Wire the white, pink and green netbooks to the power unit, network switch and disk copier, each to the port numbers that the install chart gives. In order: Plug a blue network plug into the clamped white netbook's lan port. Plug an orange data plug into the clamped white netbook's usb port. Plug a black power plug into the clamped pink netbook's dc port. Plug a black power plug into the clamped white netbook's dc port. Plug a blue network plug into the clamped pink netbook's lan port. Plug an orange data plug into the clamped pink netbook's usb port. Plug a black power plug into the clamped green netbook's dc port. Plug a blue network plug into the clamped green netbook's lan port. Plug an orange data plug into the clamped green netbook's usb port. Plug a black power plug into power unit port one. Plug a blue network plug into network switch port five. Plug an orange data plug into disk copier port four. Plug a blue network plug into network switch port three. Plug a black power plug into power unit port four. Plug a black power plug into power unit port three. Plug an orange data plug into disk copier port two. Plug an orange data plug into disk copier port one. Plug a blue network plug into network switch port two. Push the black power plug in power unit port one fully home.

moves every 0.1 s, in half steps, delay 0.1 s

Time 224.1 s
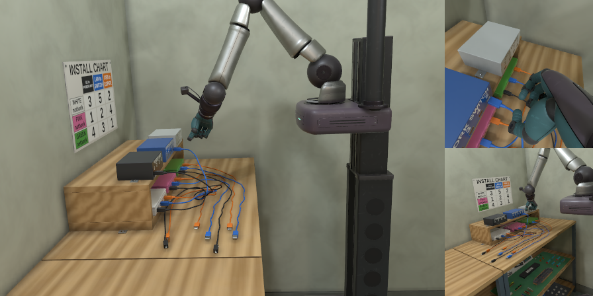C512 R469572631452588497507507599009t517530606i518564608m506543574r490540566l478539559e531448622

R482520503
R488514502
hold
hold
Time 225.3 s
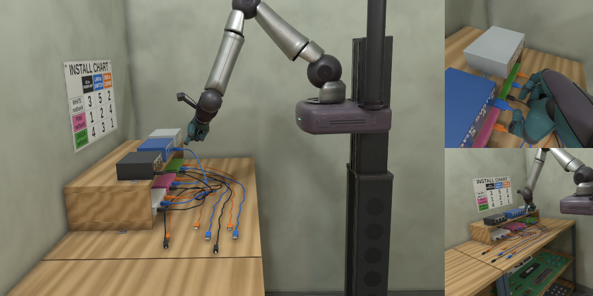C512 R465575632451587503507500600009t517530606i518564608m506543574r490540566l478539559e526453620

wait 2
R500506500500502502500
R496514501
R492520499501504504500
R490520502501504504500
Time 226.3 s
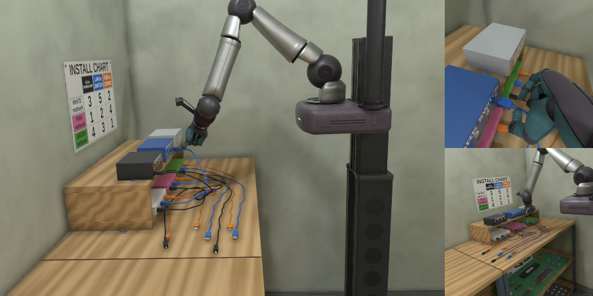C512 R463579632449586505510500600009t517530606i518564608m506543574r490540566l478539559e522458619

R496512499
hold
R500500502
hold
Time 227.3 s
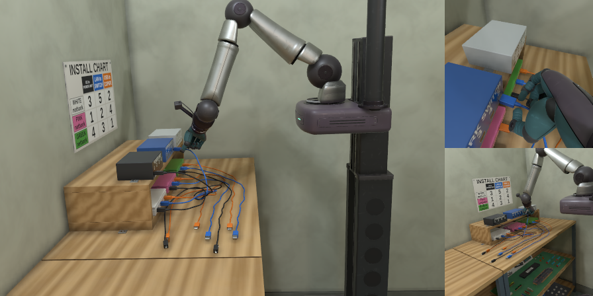C512 R461582632448585506512500599004t517533607i518561608m506543574r490540566l478539559e520460619

hold
Rt500502499i500494499
Ri500495499
Rt500503500i500499500
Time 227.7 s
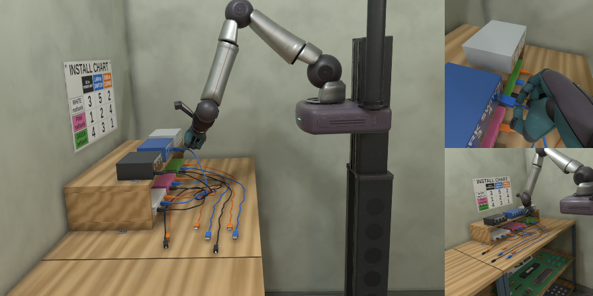C512 R461582632448585506512500599000t517536607i519555608m506543574r490540566l478539559e520460619

Rt501503498i501495497
Rt503516490i504484489m500500498r500500498l501500498
R502500500t504525481i506475479m500500497r500500497
Rt505528477i507473475m500500497l501500497
Rm500500497r500500497
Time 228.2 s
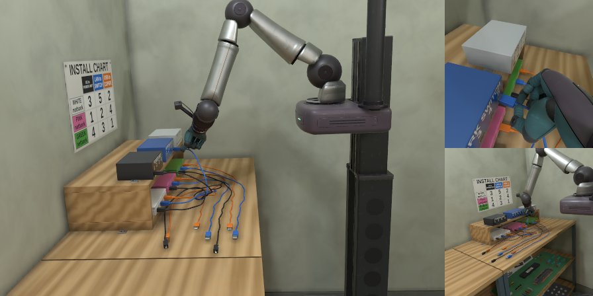C512 R461582632448585506512500599000t518538606i519553608m506543572r490540564l479539558e520460619

Rm500500497r500500497l501500498
Rt505527478m500500497l500500498
Ri507472475m500500497r500500497l500500498
hold
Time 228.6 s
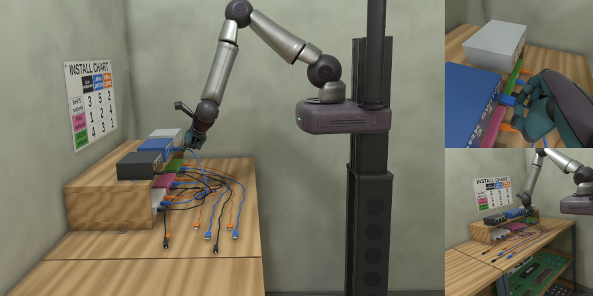C512 R461582631448585506512500599000t518539605i519553608m506543567r490540560l479540555e520460619

R498496502500502498500m500500497r500501497l500501498
R494496503499506496500
R492494503499506494500
R488494504499508494500t505528477m500501498r500501498l500501498
R486494502499508496500
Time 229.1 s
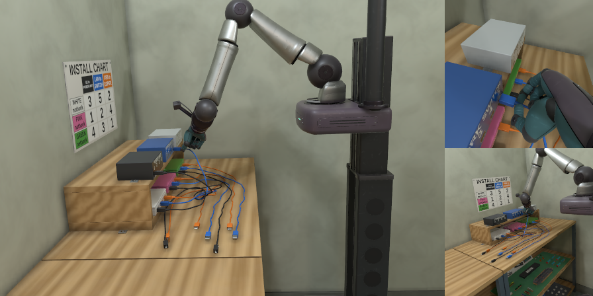C512 R461582631450586507514500599000t518539605i519553608m506543565r490541558l478540553e520460619

R486494502500508498500
R484496502500506500500m500501499r500502499
R484496502500504500500
hold
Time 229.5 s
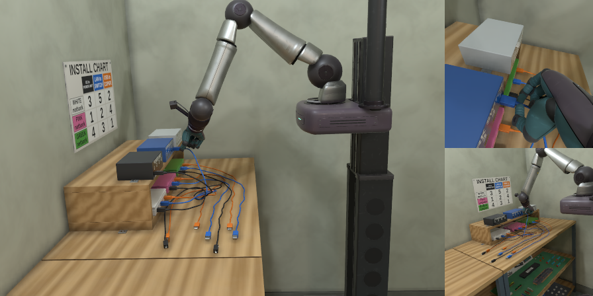C512 R461582632453588509518500598000t516540605i519554608m506545563r490542556l478541551e519461619

R484494500
R484496500
hold
hold
R494498501t506524481i507473478m500500501r499500501
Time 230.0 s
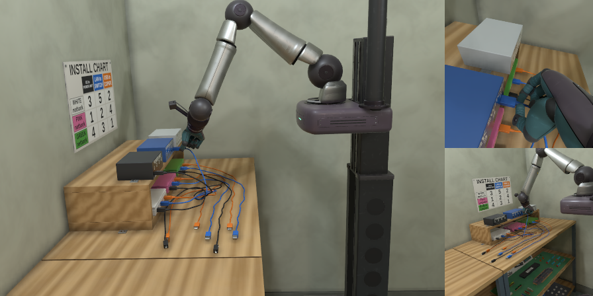C512 R461582632453588509519500598000t516541605i519554607m506545562r490543556l478541551e519462619

R502498500t504514491i503485489m500499505r500498503l501499502
R502500500500500500500t502497500i500503498m500498508r500499505l501498506
R502498500t501488501i498511500m500499509r500498506l500498505
R504488499t502487502i498513501r500499504l500499503
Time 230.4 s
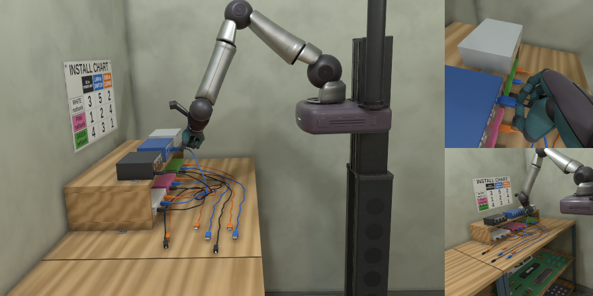C512 R460582632452587509519500598000t517539605i519556607m506543569r490542560l479540555e519461619

R508474499t501487502i498510501m500500504r500500502l500500502
R517458491500496500500t501494501i500503500r500500502
R526448482500492500500t500500499i500499500r500500502l501500502
R539436462500486500500r500500502
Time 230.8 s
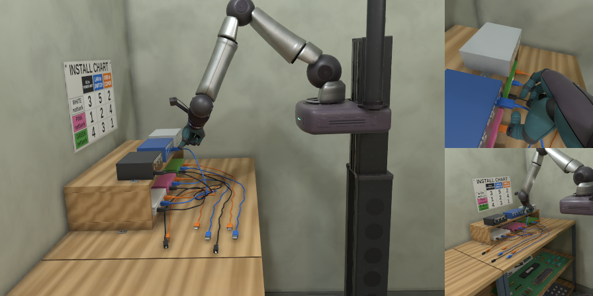C512 R462578631453588509518500598014t518526607i517567608m506543574r490541563l478539557e521458619

R548430446500480500500t500502500r500500502l500500502
R551436425500468500500
R545450414500460500500r500499501l500500501
R534474408500454500500
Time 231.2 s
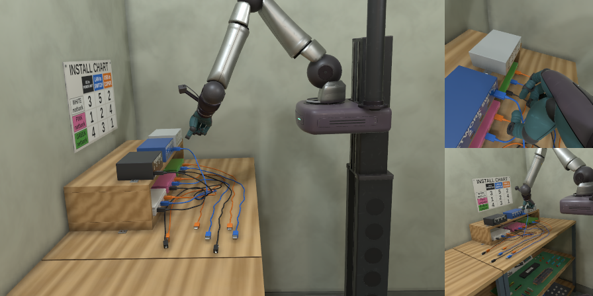C512 R469567621452587502505500600012t518528607i517566608m506543574r490541566l478539559e531448616

R522492408500452500500
R515506411500450500500
R511510411498450500500
R511512411498450500500
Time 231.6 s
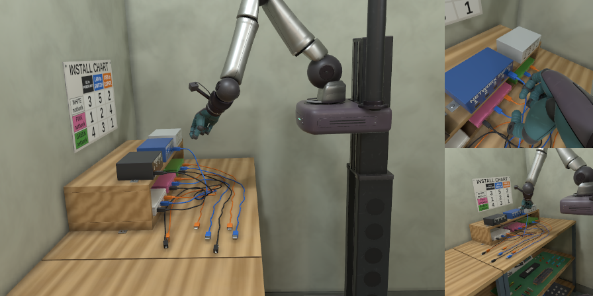C512 R473565605453588489477500597011t518528607i517566608m506543574r490540566l479539560e535444612

R511512411498450500500
R511512411500450500500
R511512411500450500500
R511512411500450500500
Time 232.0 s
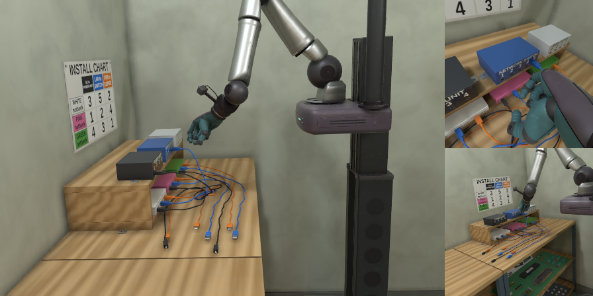C512 R474568589458588476450500587011t518528607i517566608m506543574r490540566l479539560e534444609

R511512411500450500500
R509512412498450500500
R509512412498450500500e482518501
R507514414498452500500e476522504
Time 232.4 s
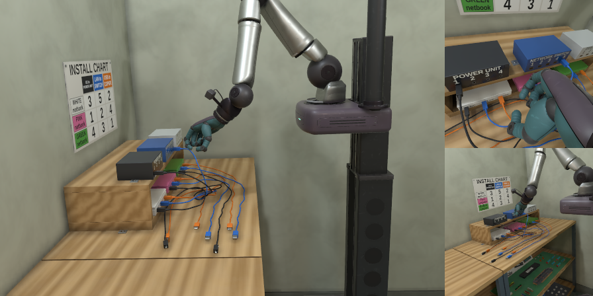C512 R476570574467588465427500569011t518528607i517566608m506543574r490540566l479539560e532446607

R507518416498452500500
R508532418500450500500
R506548422498450500500
R506572432498450500500
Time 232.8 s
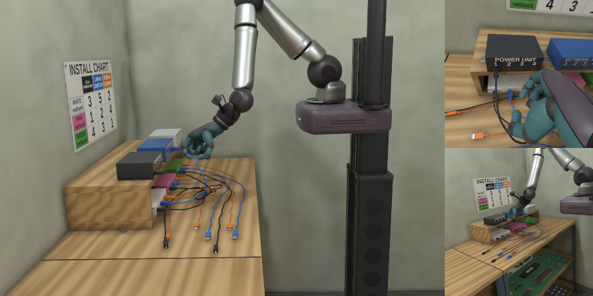C512 R478574559479588457411500545011t518528607i517566608m506543574r490540566l479539560e527450607

R504594445498454500500
R502614463498460502500
R503622477498466502500
R502614490498474502500
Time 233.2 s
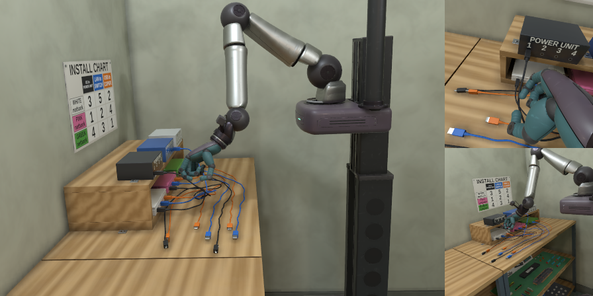C512 R478590549490588453402500520011t518528607i517566608m506543574r490540566l479539560e516465609

R501598496500480500500
R502572500500486500500
R502550500500490500500
R502528500
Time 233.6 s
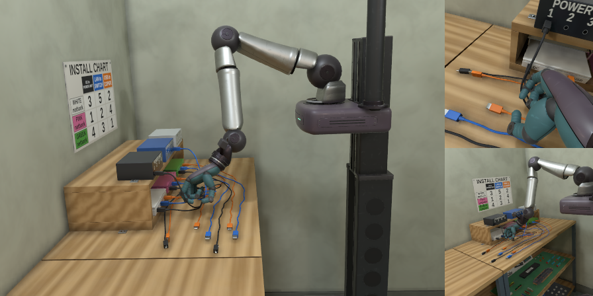C512 R478606548496587452400500508011t518528607i517566608m506543574r490540566l479539560e507482611

hold
hold
hold
hold
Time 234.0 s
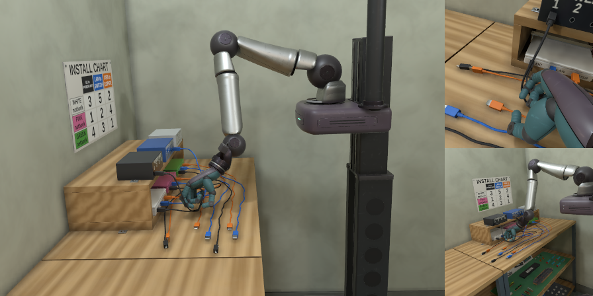C512 R478608547497587452400500507011t518528607i517566608m506543574r490540566l479539560e506486612

R501504492
R501510482
R499520468
R500524460
R500528458i500499500
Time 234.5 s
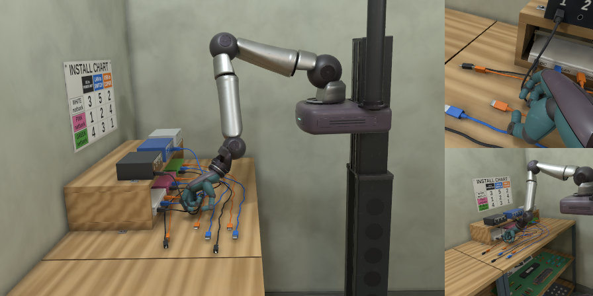C512 R478611544497587452400500507011t518528607i517566608m506543574r490540566l479539560e505488609

R500528460
R500528472
R502526486
R501522496
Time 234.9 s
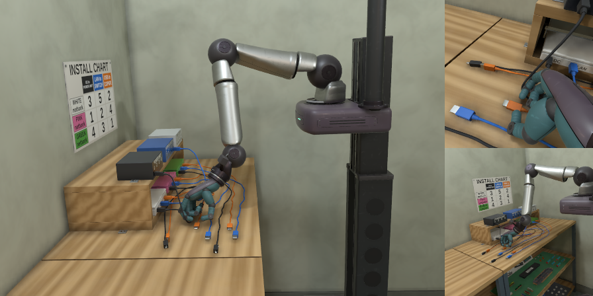C512 R478616538496587452400500507011t518528607i517566608m506543574r490540566l479539560e504494603

R502518500
R502514500
hold
hold
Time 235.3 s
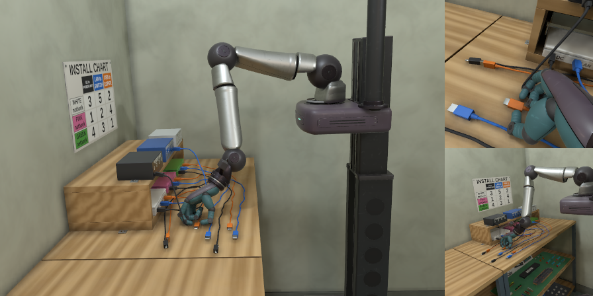C512 R477618537496587451400500507011t518528607i517566608m506543574r490540566l479539560e503496602

hold
hold
Rt500505500i501495500
hold
hold
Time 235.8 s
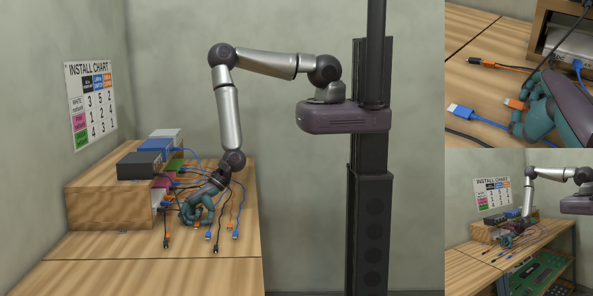C512 R477618537496587452400499507009t518530607i518564608m506543574r490540566l479539560e503496602

Ri500495500
hold
Rt499502499i500495500
Rt500503498i501496498
Rt501510495i502489495m500500497r500500498l500500498
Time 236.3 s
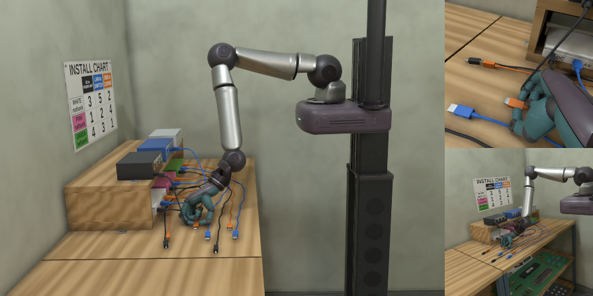C512 R477618537496587451400499508004t518533607i518561608m506543574r490540566l479539560e503496602

Rt502516491i503484490r500500497l501500497
Ri503484491m500500497
Rt502516491m500500497r500500497l501501497
Ri501483490m500500497r500500497
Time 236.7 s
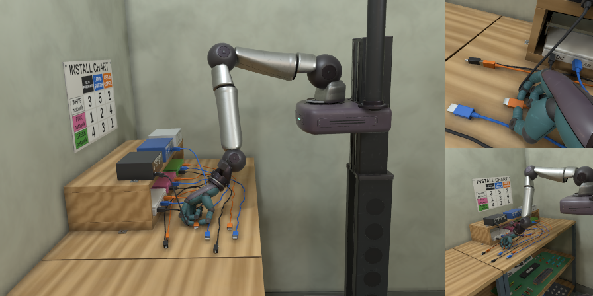C512 R477618538496587451400499508003t518534606i521560608m506543571r490540563l479539557e503496602

R506498501m500500497l500500498
R506486501m500500497r500500497l500500498
R505472503500502498500
R503454508500504500500m500500497r500501497l500501498
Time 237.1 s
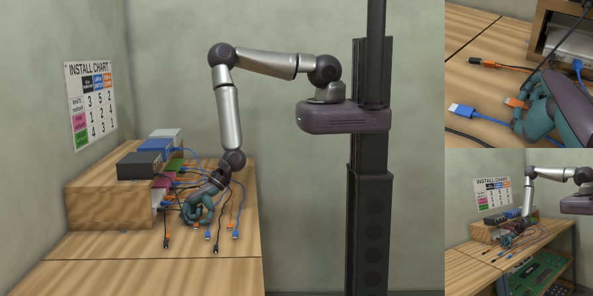C512 R477618537496587452400500507003t518534606i518561608m506543567r490540560l479540554e503496602

R503438520500510500500
R506424542500520500500e521428517
R507414562500530500500m500501498r500501499l500501498e528416524
R510406577502540500500e535406529
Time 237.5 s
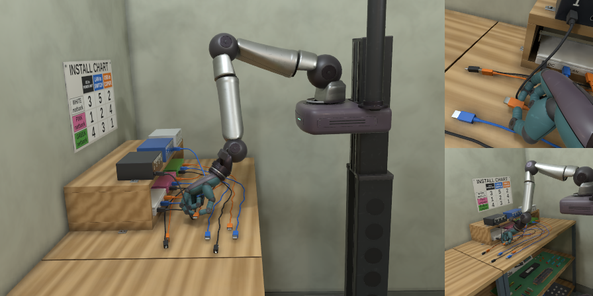C512 R478609540494587452401500512003t518534606i518560608m506543564r490541557l479541552e506487603

R509404588502544500500e542402524
R510410592502548500500m500501499r499501499
R508420594502548500500
R506430592502550500500
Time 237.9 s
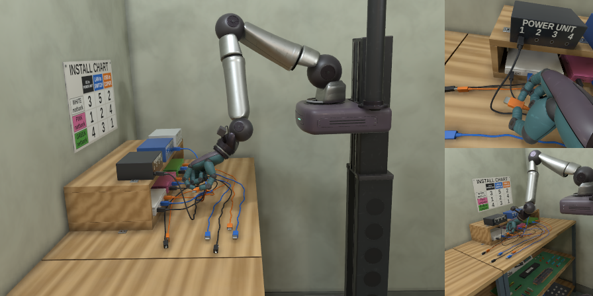C512 R479593554483588455407500536003t518534606i518560608m506545563r490542557l478541551e512471608

R506438592502550500500
R506444592502550500500
R506446592502550500500
R504446592502550500500
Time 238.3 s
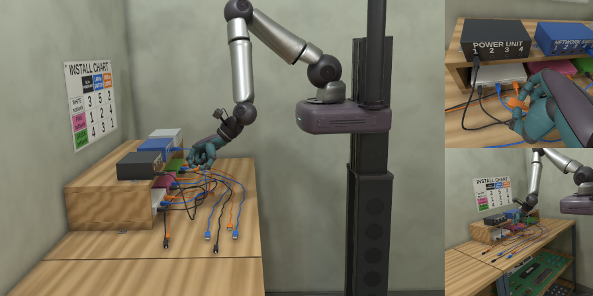C512 R479583569471588463421500561004t518534606i518560608m506545562r490542556l478541551e520459610

R504448594502550500500
R504452603502548500500
R505458613502546500500e545462529
R503468625502544500500
